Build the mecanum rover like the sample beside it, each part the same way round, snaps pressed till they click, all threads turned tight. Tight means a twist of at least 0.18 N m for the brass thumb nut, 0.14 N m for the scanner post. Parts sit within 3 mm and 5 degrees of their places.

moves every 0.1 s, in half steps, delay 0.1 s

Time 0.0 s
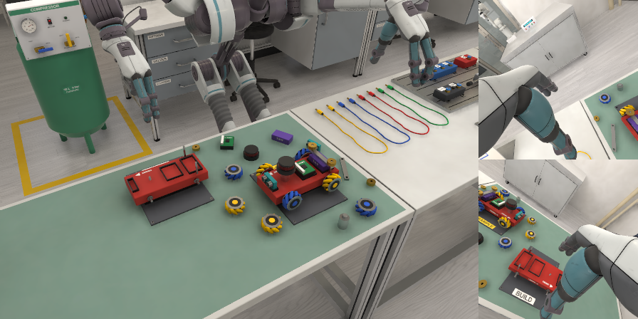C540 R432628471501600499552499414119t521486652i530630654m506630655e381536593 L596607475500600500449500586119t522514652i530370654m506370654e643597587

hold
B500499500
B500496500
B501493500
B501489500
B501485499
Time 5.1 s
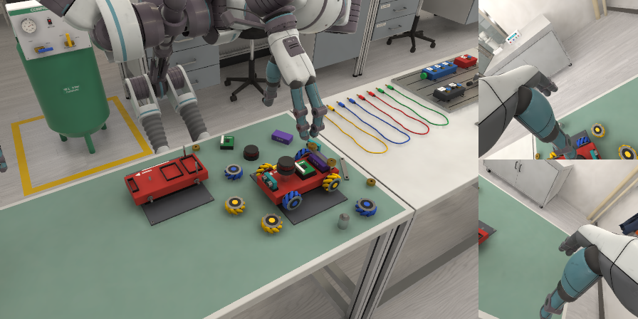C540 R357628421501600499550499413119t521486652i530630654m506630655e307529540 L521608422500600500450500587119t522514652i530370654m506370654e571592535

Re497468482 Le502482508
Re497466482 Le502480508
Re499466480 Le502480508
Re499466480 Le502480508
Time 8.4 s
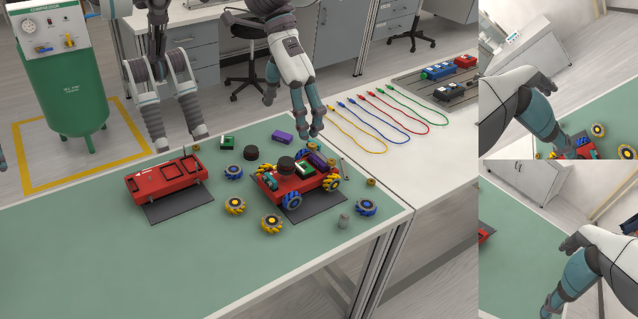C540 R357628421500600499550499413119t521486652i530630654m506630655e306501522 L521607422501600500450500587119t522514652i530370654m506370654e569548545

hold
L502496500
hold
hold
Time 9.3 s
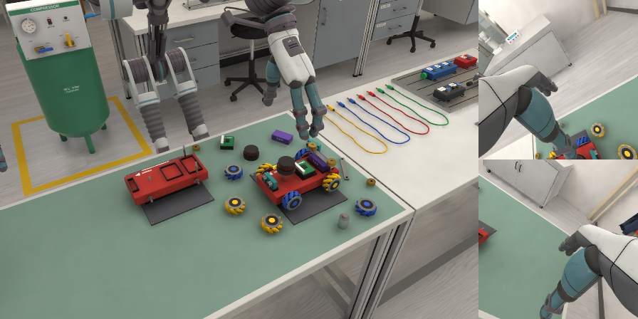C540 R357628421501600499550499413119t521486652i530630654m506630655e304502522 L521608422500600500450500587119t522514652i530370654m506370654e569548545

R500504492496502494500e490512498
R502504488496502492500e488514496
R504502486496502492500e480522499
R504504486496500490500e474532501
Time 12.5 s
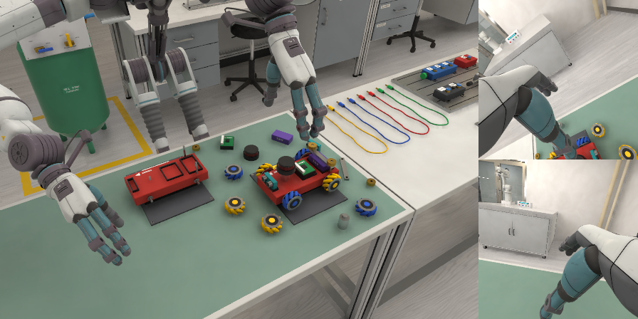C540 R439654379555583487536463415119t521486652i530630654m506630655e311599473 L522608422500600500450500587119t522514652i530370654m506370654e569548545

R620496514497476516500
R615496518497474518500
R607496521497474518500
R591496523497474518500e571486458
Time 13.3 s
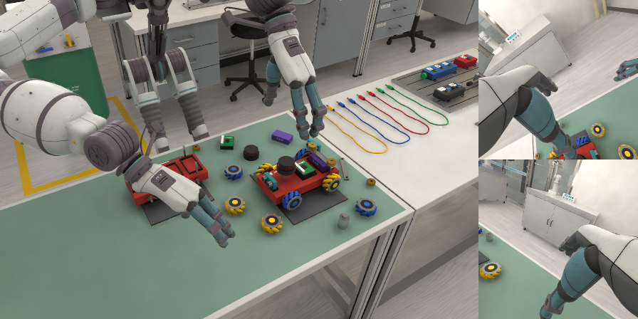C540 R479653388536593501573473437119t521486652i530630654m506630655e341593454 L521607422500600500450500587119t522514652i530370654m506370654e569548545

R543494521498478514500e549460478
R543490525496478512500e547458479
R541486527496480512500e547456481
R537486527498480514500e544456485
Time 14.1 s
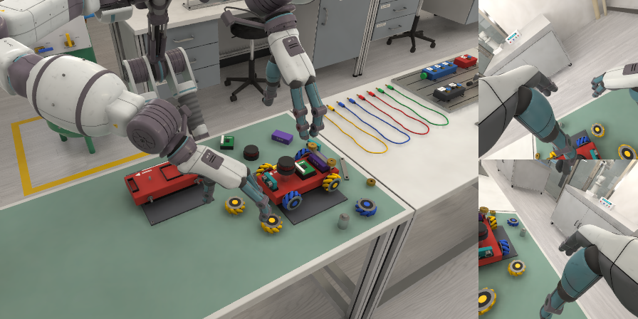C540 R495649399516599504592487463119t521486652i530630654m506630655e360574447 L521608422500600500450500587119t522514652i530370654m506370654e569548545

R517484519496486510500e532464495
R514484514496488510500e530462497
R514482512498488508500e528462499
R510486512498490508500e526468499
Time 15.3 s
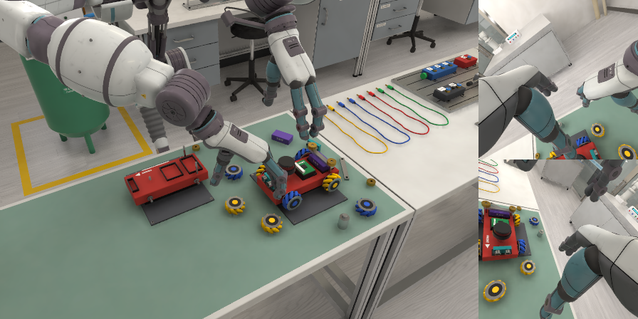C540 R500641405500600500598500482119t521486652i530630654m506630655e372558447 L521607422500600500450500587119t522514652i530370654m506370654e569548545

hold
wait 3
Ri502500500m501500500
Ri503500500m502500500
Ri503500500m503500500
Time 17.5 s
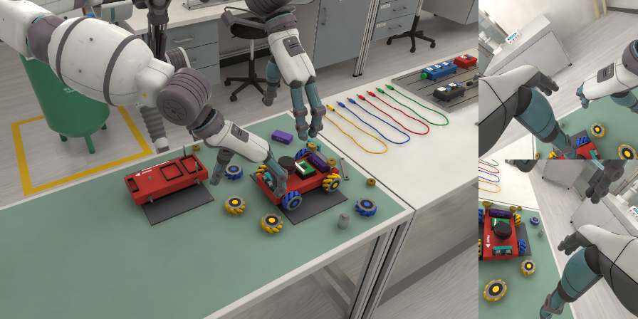C540 R500641405500600500599500483119t521486652i533629654m509630655e372558447 L521609424501600500453500588119t522513652i533371654m509370654e570549547

L513562586498528500500t500492501i500510501m500508500e562534576
L515568597498534502500t500490501i500510500m500511500e565536590
L513572600500534502500t500489501i500510500m500511500e563542596
L511572600500534502500t500489500i500511500m500511500e557544598
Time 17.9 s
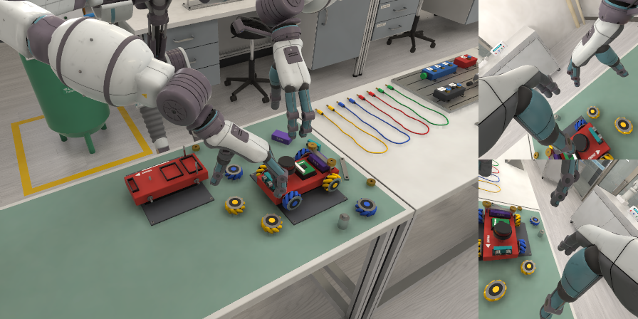C540 R501641405500600500599500483119t521486652i533629654m509630655e372558447 L524623444501600498474502597099t522503653i534385655m509381654e583556565

L511574600500536502500t500489500i500511500m500511500e549542598
L511576600500536502500t500489500i500504500m500511500
L513576600500534502500t500496500i500504500m500505500
L513572600500534502500t500496500m500504500
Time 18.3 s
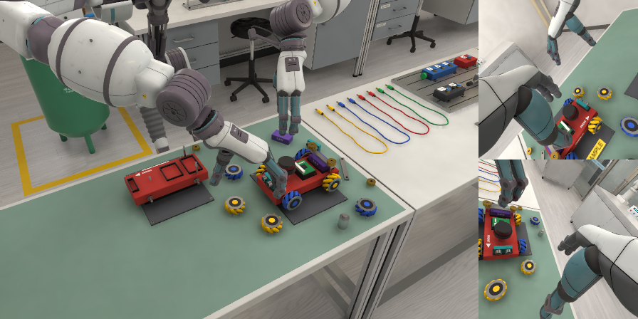C540 R500641405500600500599500483119t521486652i533629654m509630655e372558447 L526639465500600497500503600076t522491653i534394655m509394654e593566586

L513572600502534502500i500502500e525534599
L511572600500534502500t500482499i499509500m500510499e519526599
L511572598500534502500t499499500i500501500m500501500
L513576600502534502500i500499500
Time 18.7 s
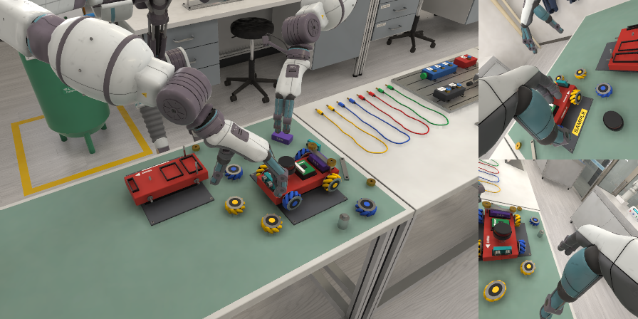C540 R500641405500600500599500483119t521486652i533629654m509630655e372558447 L529654486499600497525504597060t522481653i533400655m509400654e597573607

L513572598500536502500
L513572596500534502500
L511564586500530502500e498514570
L510552570500524502500
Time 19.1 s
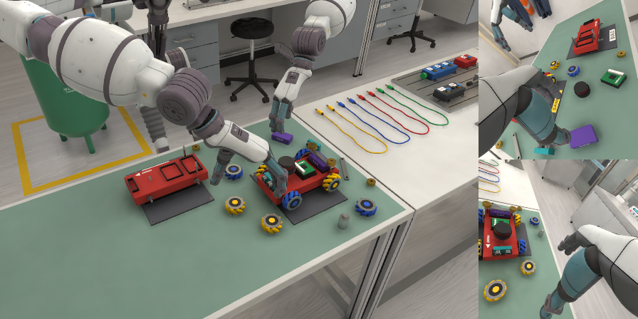C540 R500641405500600500599500483119t521486652i533629654m509630655e372558447 L531669507498600496548505587072t521488653i533396655m509396654e598578626

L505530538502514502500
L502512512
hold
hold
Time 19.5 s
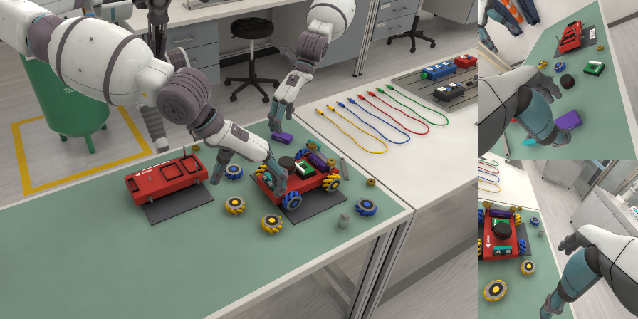C540 R500641405500600500599500483119t521486652i533629654m509630655e372558447 L532673512497600497554505584072t521488653i533396655m509396654e597579629

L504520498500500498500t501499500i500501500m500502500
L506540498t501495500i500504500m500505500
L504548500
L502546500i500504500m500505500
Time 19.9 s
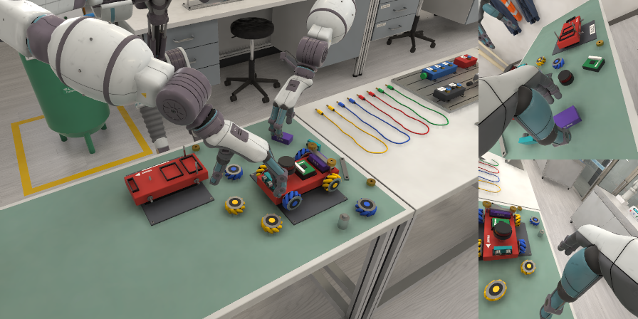C540 R500641405500600500599500483119t521486652i533629654m509630655e372558447 L533680511498600497554504584065t522485653i533399655m509400654e598582627

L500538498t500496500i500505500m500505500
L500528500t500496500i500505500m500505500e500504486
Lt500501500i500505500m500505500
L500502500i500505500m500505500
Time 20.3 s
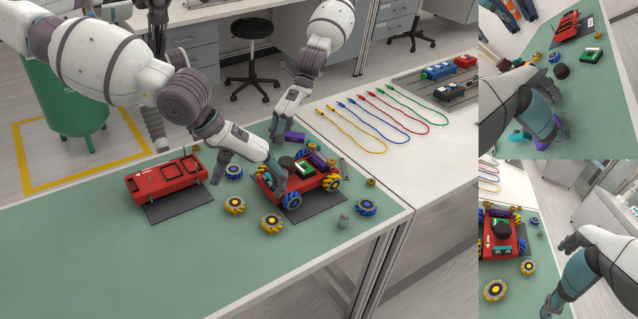C540 R500641405500600500599500483119t521486652i533629654m509630655e372558447 L533686511498600497554504584056t522482653i533404655m509406654e598583625

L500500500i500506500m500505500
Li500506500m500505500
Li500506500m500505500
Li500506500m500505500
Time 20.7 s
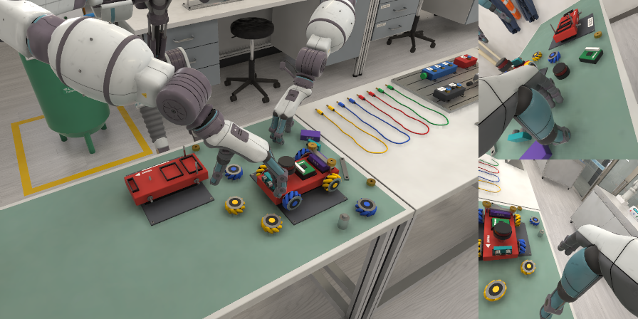C540 R500641405500600500599500483119t521486652i533629654m509630655e372558447 L533686511498600497554504584052t521485653i533411655m509412654e598583625

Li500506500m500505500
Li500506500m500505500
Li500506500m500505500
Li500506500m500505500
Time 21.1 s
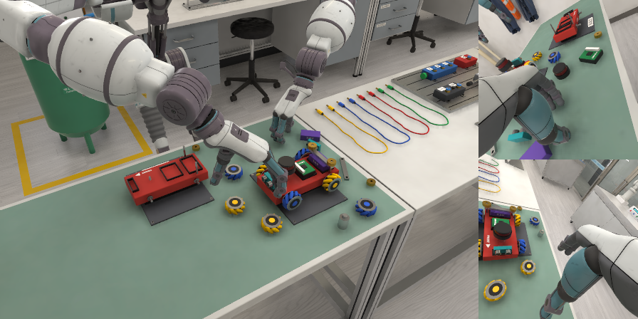C540 R500641405500600500599500483119t521486652i533629654m509630655e372558447 L533686511498600497554504584046t522485653i533419655m509418654e598583625

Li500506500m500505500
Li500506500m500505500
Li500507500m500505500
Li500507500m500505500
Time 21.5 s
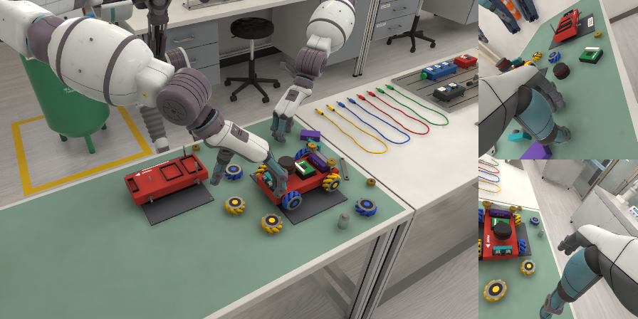C540 R500641405500600500599500483119t521486652i533629654m509630655e372558447 L533686511498600497554504584039t522485653i533426655m509424655e598583625

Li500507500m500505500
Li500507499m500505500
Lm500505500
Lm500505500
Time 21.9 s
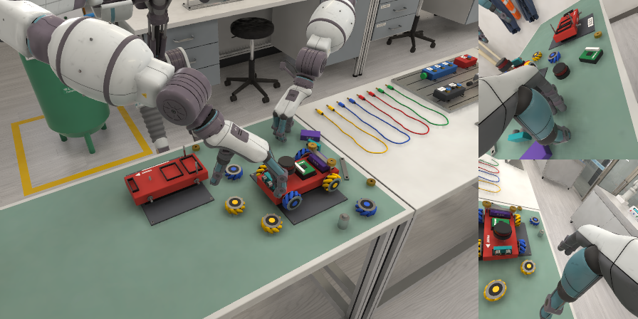C540 R500641405500600500599500483119t521486652i533629654m509630655e372558447 L533686511498600497554504584032t522485653i534434655m509430655e598583625

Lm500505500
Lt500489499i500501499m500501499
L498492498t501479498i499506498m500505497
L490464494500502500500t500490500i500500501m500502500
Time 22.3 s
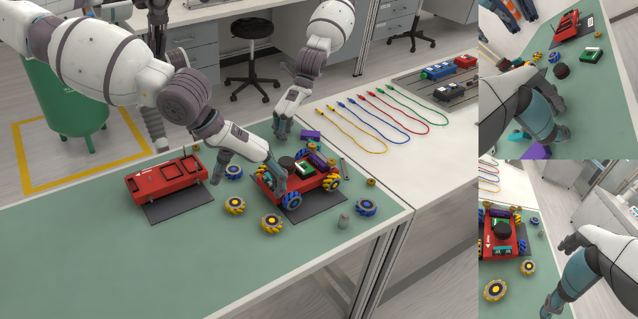C540 R500641405500600500599500483119t521486652i533629654m509630655e372558447 L533685511498600497554504584020t522476653i533437653m509434653e598583625

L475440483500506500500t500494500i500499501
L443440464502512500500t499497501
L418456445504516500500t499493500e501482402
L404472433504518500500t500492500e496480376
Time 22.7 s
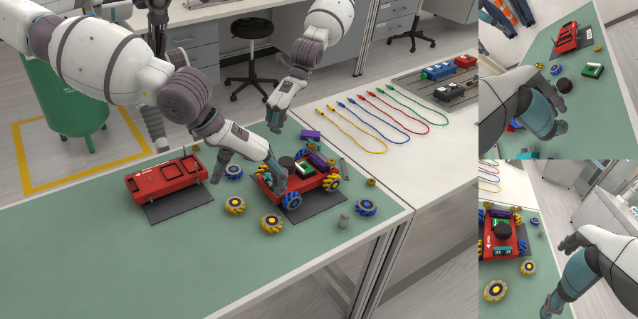C540 R500641406500600500599500483119t521486652i533629654m509630655e372558447 L522674504497600498560503580011t521468653i533436654m509436654e598579614

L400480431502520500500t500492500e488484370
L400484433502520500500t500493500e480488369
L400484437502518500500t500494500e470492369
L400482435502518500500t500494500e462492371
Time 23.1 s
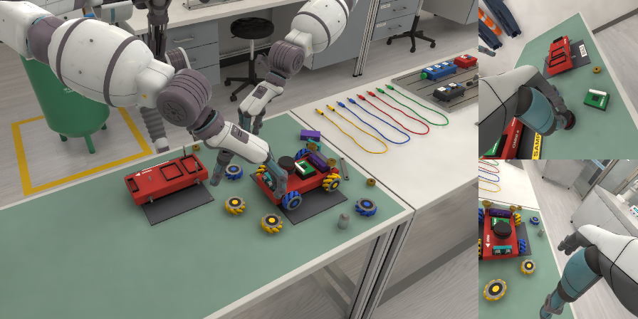C540 R500641405500600500599500483119t521486652i533629654m509630655e372558447 L500670490498600501571501571002t522459653i533436654m509436654e594576585

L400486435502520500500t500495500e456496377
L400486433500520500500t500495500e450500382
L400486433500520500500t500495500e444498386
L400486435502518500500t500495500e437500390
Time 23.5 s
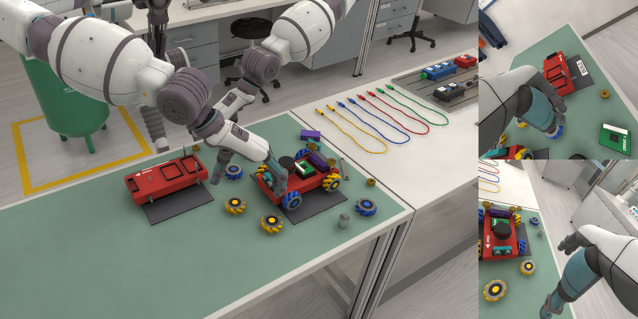C540 R500641405499600500599501483119t521486652i533629654m509630655e373558447 L478667476499600503581500559000t522453653i533436654m509436654e583576559

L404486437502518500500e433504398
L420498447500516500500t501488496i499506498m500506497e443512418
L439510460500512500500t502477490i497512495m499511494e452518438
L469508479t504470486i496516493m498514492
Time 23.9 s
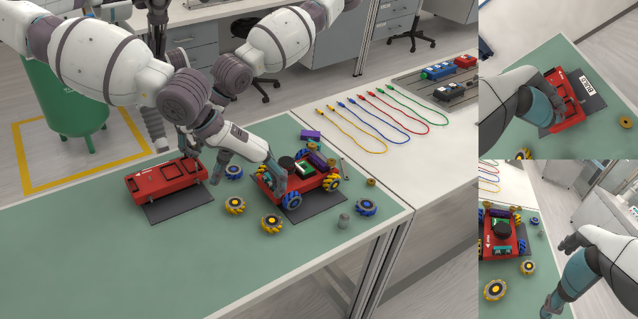C540 R500641405499600500599501483119t521486652i533629654m509630655e372558447 L461667464500600505587498549000t522448652i533437654m509438654e570578540

Lt502478490i497511495m499510494
Lt502487494i498507497m500505497
Lt501496498i499504499m502499501
Lt499503500i500501500m500497502
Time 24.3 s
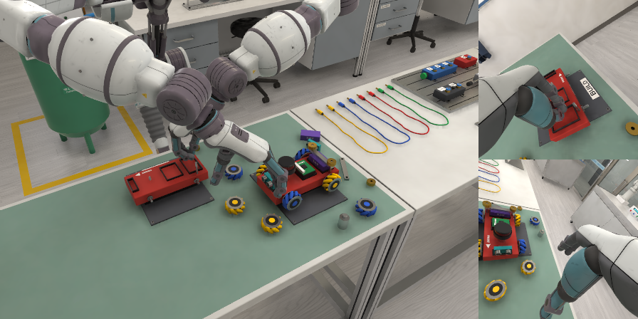C540 R501641405500600500599500483119t521486652i533629654m509630655e373558447 L460666464499600504587499549000t522446651i534436654m508440652e569578539

Lt498503500i501500500m500496502
Lt498509501i502493501m500490503
Lt498529504i503474504m501474505
L500498500t499548502i503453502m501454502
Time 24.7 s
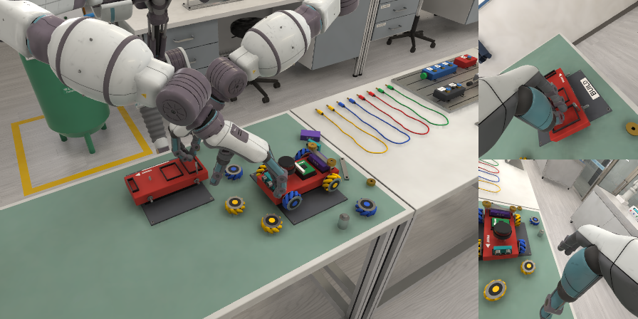C540 R500641405500600500599500483119t521486652i533629654m509630655e372558447 L460666463499600504587499549008t520457653i536428656m508429656e569578539

L500496500t500547500i500454499m500453499
L500496500t501531498i498470497m500468497
L500496500i497486497m500484497
L504482502500502500500
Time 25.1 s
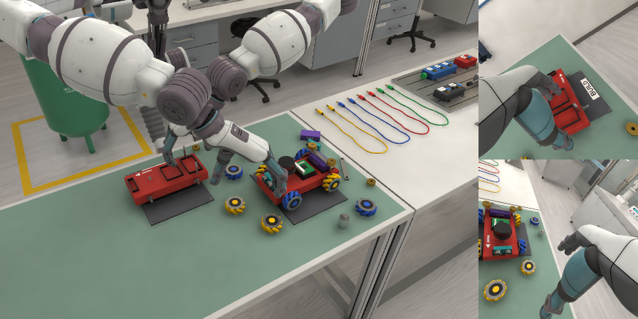C540 R500641405500600500599500483119t521486652i533629654m509630655e372558447 L460666463499600504587499549100t521503653i535383655m508383655e569578539

L510460504t501500500i498498499m501498500
L537460517498508500500e529486535
L577482538498516500500e550506566
L602502553500520502500e563528588
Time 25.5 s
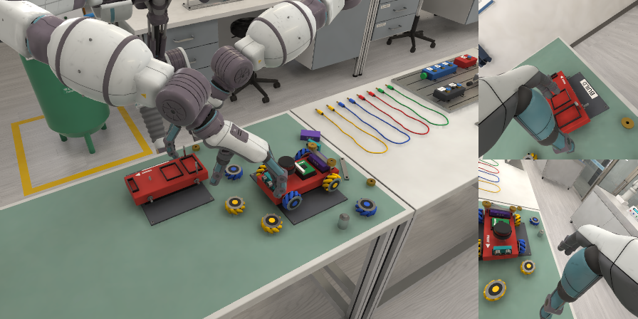C540 R500641405500600500599500483119t521486652i533629654m509630655e372558447 L468659467500600503590499543102t522503653i533381655m509380655e575576547

L610506556500522502500e563532598
L610508556500524502500e553530594
L608506553500524502500e547524594
L606506555500522502500e539522589
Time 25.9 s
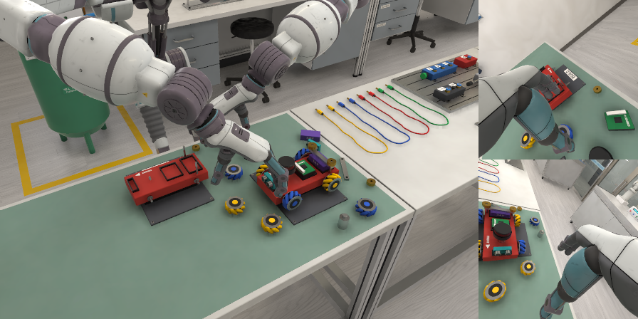C540 R501641405500600500599500483119t521486652i533629654m509630655e372558447 L491660479498600501596501527102t522503653i533381654m509380655e587582568

L608506555500522500500e533516585
L610504554500522500500e527512581
L610508555502522500500e524512577
L608508555500522502500e518508571
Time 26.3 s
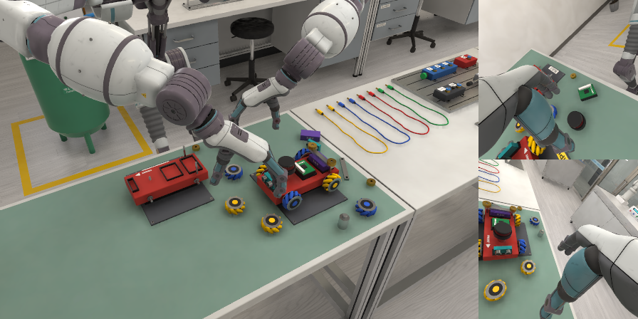C540 R500641405500600500599500483119t521486652i533629654m509630655e372558447 L514661491497600500599502511102t522503653i533381654m509380655e594586587

L608508553500524502500e516502569
L608506553500522500500e512500562
L608508555502522500500e508504554
L608514553502522500500e506504550
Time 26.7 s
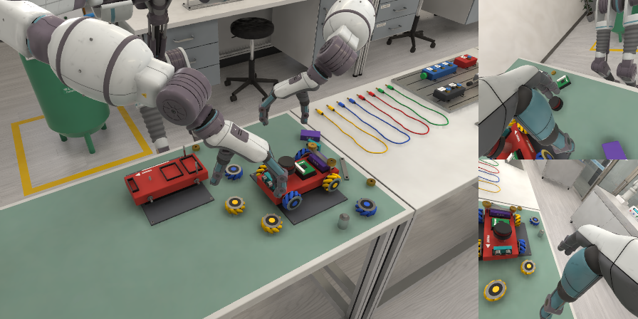C540 R500641405500600500599500483119t521486652i533629654m509630655e372558447 L537663503496600500600504494102t522503653i533381654m509380655e597587601

L606522551502522500500e505504542
L589540545502518500500e503508530
L559558530502512500500
L532552515502508498500
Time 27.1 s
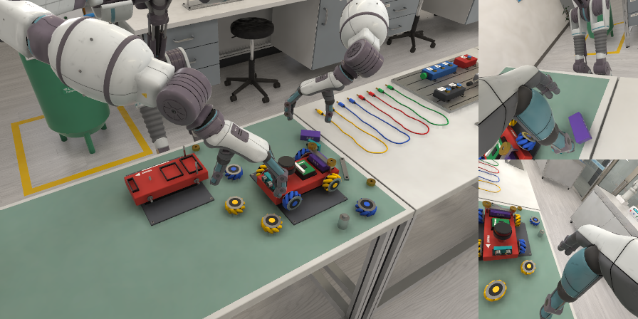C540 R500641405500600500599500483119t521486652i533629654m509630655e372558447 L556670512494600500598506482102t522503653i533381654m509380655e597589608

L512526504
hold
hold
L498502500i500501500m500499500
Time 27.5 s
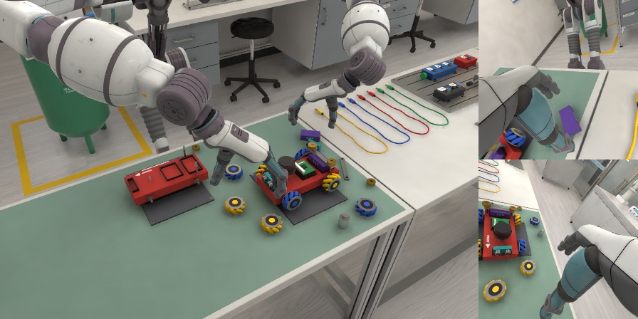C540 R500641405500600500599500483119t521486652i533629654m509630655e372558447 L557673512495600501598505480102t522503653i533381654m509380655e597590608

L500520502t500497500i500504500m500503500
L500538504500498500500t500496500i500505500m500504500
L500546504t500496500i500505500
L500542502t499496500i500505500m500504500e498510496
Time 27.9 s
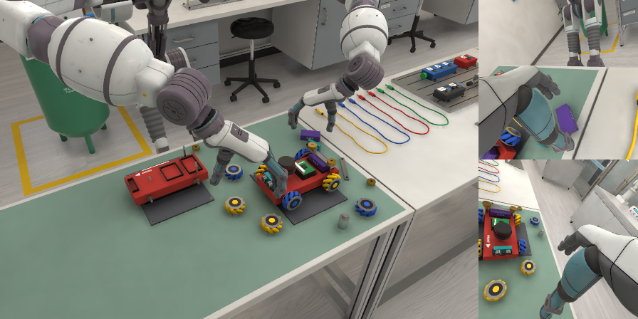C540 R500641405500600500599500483119t521486652i533629654m509630655e372558447 L557680513495600501598505481094t522499653i533385654m509384655e597593607

L498536500t499496500i500505500m500504500
L500524498t500496500i500506500m500504500
L500514500t500496500i500506500m500505500
Lt500496500i500505500m500505500
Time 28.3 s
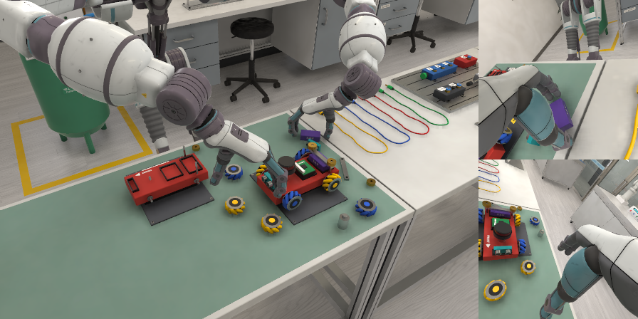C540 R500641405500600500599500483119t521486652i533629654m509630655e372558447 L557686513495600501598505481084t521495653i533392654m509388655e596595606

Lt500496500i500505500m500505500
Lt500496500i500505500m500505500
Lt500496500i501505500m500505500
Lt500496500i501505500m500505500
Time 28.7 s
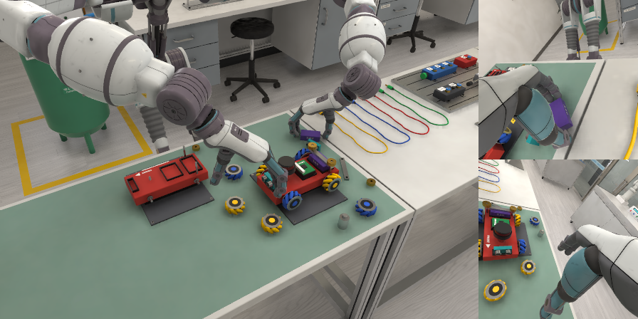C540 R500641405500600500599500483119t521486652i533629654m509630655e372558447 L557686513495600501598505481073t521491653i533398654m509395655e596595606

Lt500496500i500505500m500505500
Lt500496500i499500500m500506500
Lt500496500i500499500m500506500
Lt500496500i500498500m500506499
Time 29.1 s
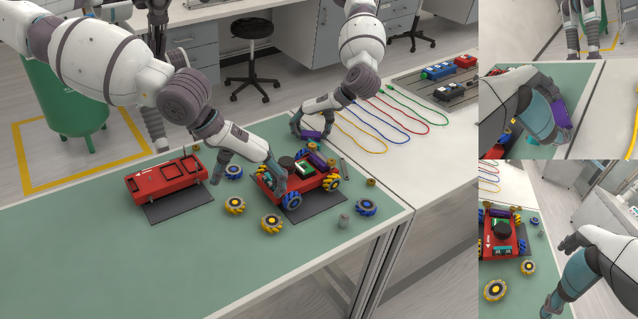C540 R500641405500600500599500483119t521486652i533629654m509630655e372558447 L557686513495600501598505481065t521486653i533400654m509401655e596595606

Lt500500499i500501500m500501499
Lt500488499i500507500m500506498
Lt501476497i499513499m499511497
Lt502466494i499516498m499516496
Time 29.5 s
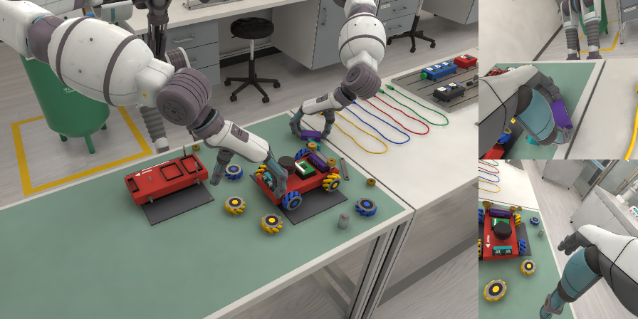C540 R500641405500600500599500483119t521486652i533629654m509630655e372558447 L557686513495600501598505481060t521484653i534403655m509403654e596595606

hold
Lt502466493i499517497m500519495
L498496502m500519496
L486478504500506500500
L470462507500514500500m499518496
L446462512500524500500
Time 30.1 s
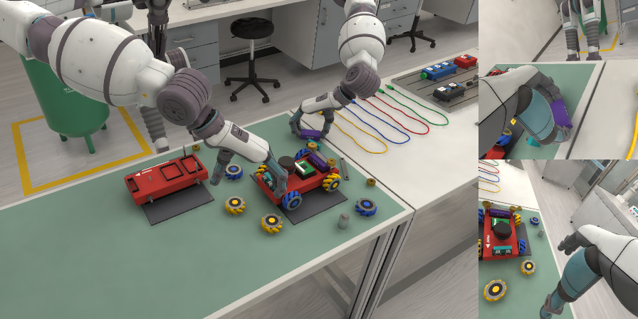C540 R501641405500600500599500483119t521486652i533629654m509630655e372558447 L555683513495600501597505478059t521483653i534403654m510403655e597593606

L427478518500532500500e499488476
L433504516500530500500
L454526511500520500500
L478536505500510500500
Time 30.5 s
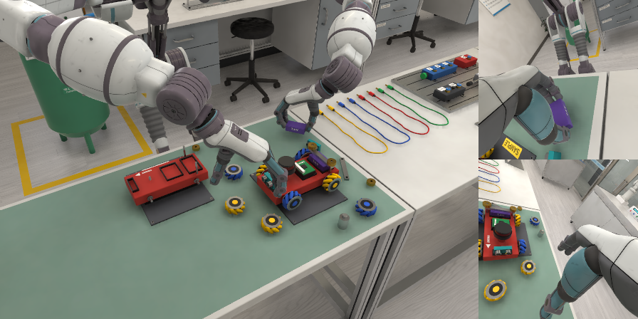C540 R500641405500600500599500483119t521486652i533629654m509630655e372558447 L542681517496600501591504458059t521483653i534403654m509403655e596593601

L494532502
L500518500
L500506500
hold
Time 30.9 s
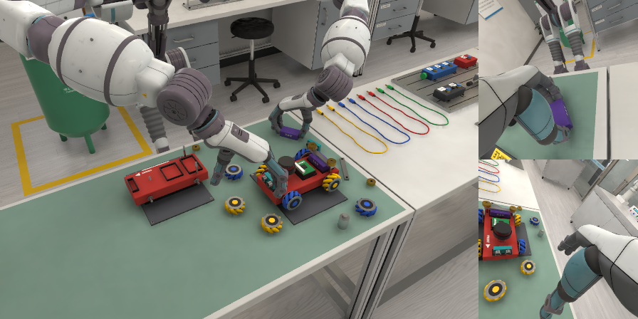C540 R501641405500600500599500483119t521486652i533629654m509630655e372558447 L540686517496600501590504456059t521483653i534403654m509403655e595595600

hold
Lt502474496i499513498m499514497
Lt500491499i500504499m500505499
Lt500501500i500499500m500499500
hold
L500502500i500499500m500499500
Lt500501500i500499500m500499500
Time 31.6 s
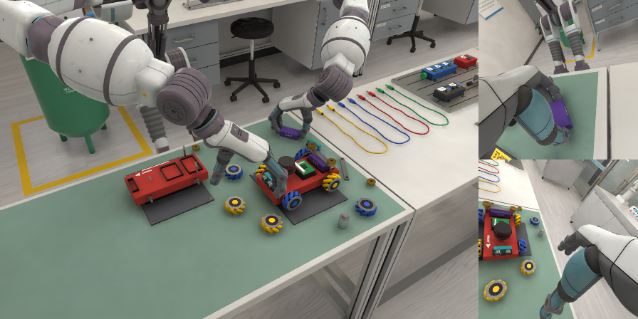C540 R500641405500600500599500483119t521486652i533629654m509630655e372558447 L540686517496600501590504456064t521486653i534401654m509401655e595596600

Lt500502500i500497500m500497500
Lt500505500i500493500m500493500
Lt500507500i500491500m500491500
Lt500508500i500490500m500490500
hold
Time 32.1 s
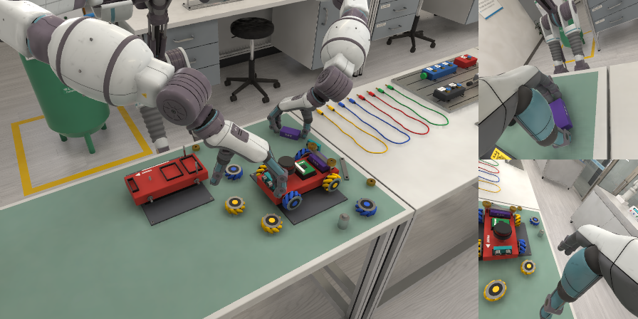C540 R500641405500600500599500483119t521486652i533629654m509630655e372558447 L540686517496600501590504456080t521493653i534392654m509392655e595596600

hold
Lt500501500
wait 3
L500470500500488500500t500496500i500504500m500503500
L500444500500470500500t500494500i500506500m500505500e509474540
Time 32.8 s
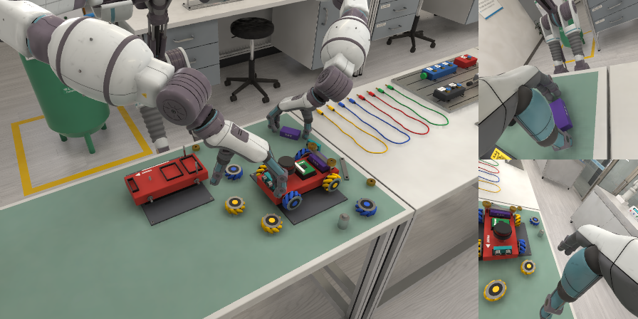C540 R500641405500600500599500483119t521486652i533629654m509630655e372558447 L540686517496600501590504457086t521496653i534389654m509389655e596595601

L500450502500446500500e510474564
L500476504500428502500t500499500i500501500m499500500e507484582
L502490504500420502500t500492500i499505500m500504499e503492590
L502492502500418502500t500499500i500501500m500502500e501488596
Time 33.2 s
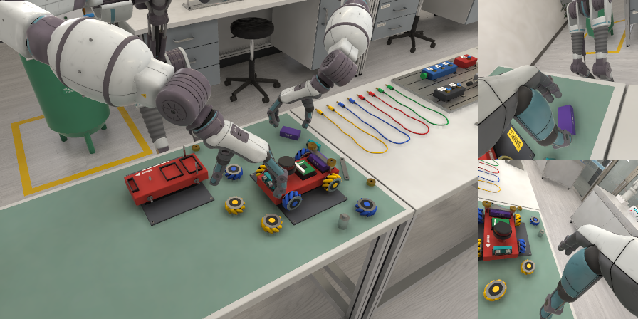C540 R500641405500600500599500483119t521486652i533629654m509630655e372558447 L540677517496600500600504499077t521491653i534394654m509393655e597590617

L500492502498416502500t500494500i499504500m500503500e497484594
L498490502498418500500t500501500i500499500
L498490500498426500500t500501500
L498494502498434500500
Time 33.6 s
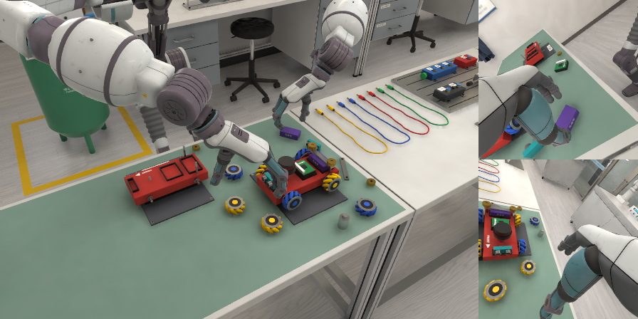C540 R500641405500600500599500483119t521486652i533629654m509630655e372558447 L540675517497600499583503556070t521487653i533397654m509396654e597587634

L500494500498440500500
L500494500498444500500
L498494500498452500500
L498496500498472500500
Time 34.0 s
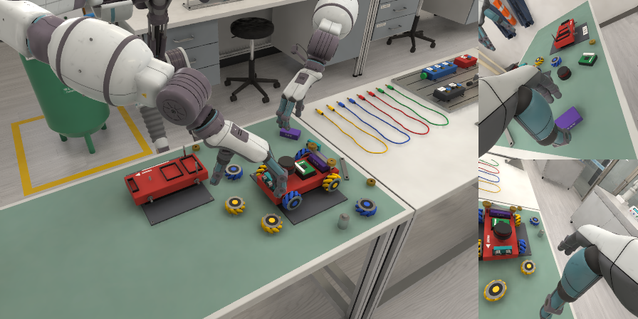C540 R500641405500600500599500483119t521486652i533629654m509630655e372558447 L540674517498600497551503586071t521488653i534396654m509396654e595586642

L498498500498490500500
hold
L500502500
hold
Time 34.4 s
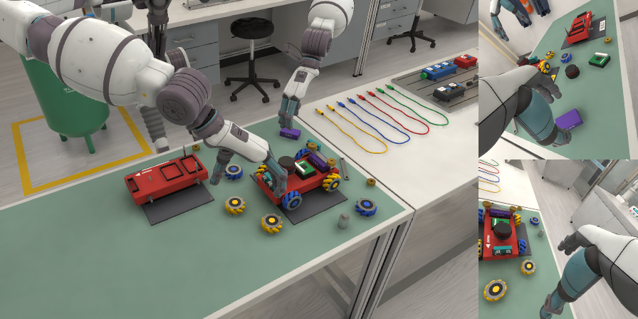C540 R500641405500600500599500483119t521486652i533629654m509630655e372558447 L540673517498600496544504590071t521488653i534396654m509396654e595587643

hold
hold
L500502502
hold
hold
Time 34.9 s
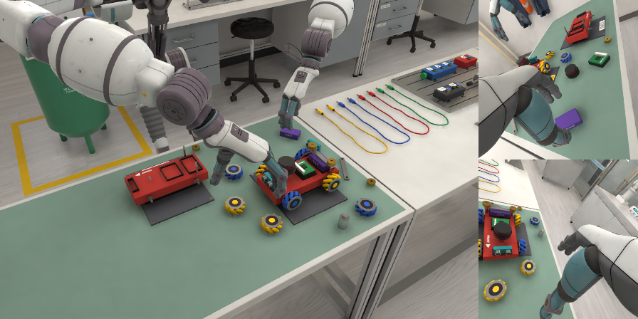C540 R500641405500600500599500483119t521486652i533629654m509630655e372558447 L540674518498600496544504590071t521488653i534396654m509396654e595587643

L500502498t500499500i500501500
L502518498t500496500i500504500m500504500
L502536496t500495500i500505500m500505500
L502546496500502500500t500495500i500505500m500505500
L502546498t500496500i500505500m500505500
